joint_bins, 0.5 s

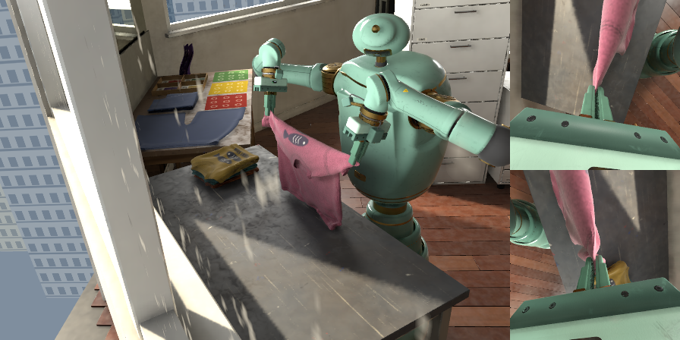R joints 95 66 -52 135 148 -124 23, 371 -237 1120, 24 19 -95, 97 0 25, 5. L joints 113 68 -73 134 144 -113 15, 374 231 1122, 23 -19 -95, -97 1 -24, 4. Torso joints 300. Base. Camera 1080 1063 1676, -39 -80 -47, -88 47 -8

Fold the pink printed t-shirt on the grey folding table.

94 111 122 105 78 134 104 16 95 112 119 106 80 141 108 2 128 128 128 128
